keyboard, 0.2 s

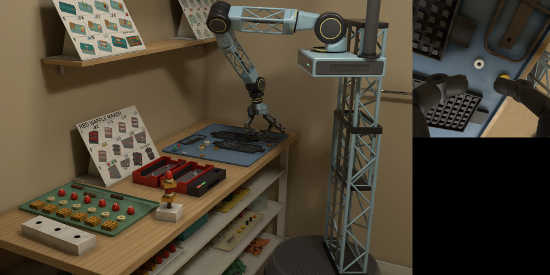R 296 760 2550, 12 99 -2, 98 -12 -13, 32, tips 0 -29 158, 30 124 157, 0 26 160, -30 125 157. Camera 825, 0 29 96, 100 0 0

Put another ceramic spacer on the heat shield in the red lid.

> d2 f16 w4 q1
